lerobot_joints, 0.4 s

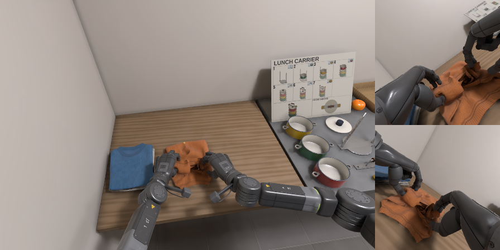R joints 78 8 -75 77 1 -59 79, 702 72 46, 55 17 -82, 82 5 56, 28, tips 15 25 124, 24 68 126, 6 69 125, -10 40 66, -22 40 58. L joints 98 39 -105 67 -36 3 135, 758 189 44, 47 -33 -82, -75 35 -57, 29, tips 15 -25 124, 24 -69 125, 6 -69 125, -10 -41 64, -21 -39 60. Torso joints 176. Base. Camera 242 279 764, 69 -20 -69, -32 -95 -4
{"right_j1.pos": 77.6, "right_j2.pos": 7.7, "right_j3.pos": -75.2, "right_j4.pos": 76.9, "right_j5.pos": 0.6, "right_j6.pos": -59.2, "right_j7.pos": 78.8, "right_grip.pos": 30, "right_thumb_x.pos": 15.0, "right_thumb_y.pos": 25.1, "right_thumb_z.pos": 124.4, "right_index_x.pos": 23.6, "right_index_y.pos": 68.1, "right_index_z.pos": 125.7, "right_middle_x.pos": 6.3, "right_middle_y.pos": 68.8, "right_middle_z.pos": 125.3, "right_ring_x.pos": -10.1, "right_ring_y.pos": 40.1, "right_ring_z.pos": 65.7, "right_little_x.pos": -21.9, "right_little_y.pos": 39.9, "right_little_z.pos": 57.5, "left_j1.pos": 97.5, "left_j2.pos": 39.5, "left_j3.pos": -105.2, "left_j4.pos": 67.1, "left_j5.pos": -36.3, "left_j6.pos": 3.1, "left_j7.pos": 135.4, "left_grip.pos": 30, "left_thumb_x.pos": 15.5, "left_thumb_y.pos": -25.1, "left_thumb_z.pos": 124.1, "left_index_x.pos": 23.8, "left_index_y.pos": -69.1, "left_index_z.pos": 125.0, "left_middle_x.pos": 6.0, "left_middle_y.pos": -68.7, "left_middle_z.pos": 124.9, "left_ring_x.pos": -9.7, "left_ring_y.pos": -40.7, "left_ring_z.pos": 64.2, "left_little_x.pos": -21.5, "left_little_y.pos": -38.6, "left_little_z.pos": 59.7, "t1.pos": 175.5, "forward.pos": 0.0, "left.pos": 0.0, "turn_left.pos": 0.0}

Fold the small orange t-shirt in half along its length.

{"right_j1.pos": 78.2, "right_j2.pos": 7.6, "right_j3.pos": -74.8, "right_j4.pos": 76.5, "right_j5.pos": 2.6, "right_j6.pos": -59.5, "right_j7.pos": 77.6, "right_grip.pos": 30, "right_thumb_x.pos": 14.9, "right_thumb_y.pos": 24.9, "right_thumb_z.pos": 124.3, "right_index_x.pos": 23.8, "right_index_y.pos": 68.4, "right_index_z.pos": 126.1, "right_middle_x.pos": 6.1, "right_middle_y.pos": 69.5, "right_middle_z.pos": 125.1, "right_ring_x.pos": -10.1, "right_ring_y.pos": 40.0, "right_ring_z.pos": 66.0, "right_little_x.pos": -21.8, "right_little_y.pos": 39.9, "right_little_z.pos": 59.3, "left_j1.pos": 99.6, "left_j2.pos": 38.7, "left_j3.pos": -108.0, "left_j4.pos": 66.5, "left_j5.pos": -35.4, "left_j6.pos": 3.8, "left_j7.pos": 136.8, "left_grip.pos": 29, "left_thumb_x.pos": 15.3, "left_thumb_y.pos": -24.0, "left_thumb_z.pos": 124.6, "left_index_x.pos": 23.8, "left_index_y.pos": -68.8, "left_index_z.pos": 124.9, "left_middle_x.pos": 6.1, "left_middle_y.pos": -68.5, "left_middle_z.pos": 124.8, "left_ring_x.pos": -9.7, "left_ring_y.pos": -40.7, "left_ring_z.pos": 65.5, "left_little_x.pos": -21.4, "left_little_y.pos": -39.3, "left_little_z.pos": 59.0, "t1.pos": 175.5, "forward.pos": 0.0, "left.pos": 0.0, "turn_left.pos": 0.0}
